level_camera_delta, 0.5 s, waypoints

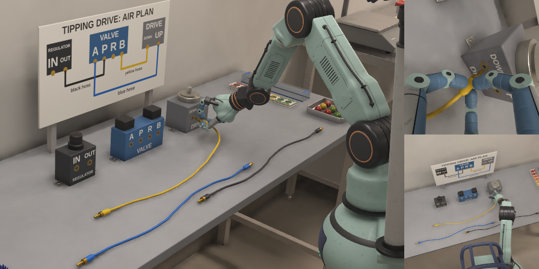R 82 866 2037, -63 65 42, 21 -37 90, 10, tips 0 -15 132, 10 4 131, -13 7 132. Base. Camera 1769, 4 41 91, 100 -9 0

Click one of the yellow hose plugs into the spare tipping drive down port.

R486500508499499499490t499510492i500500501m511489489 B500500500
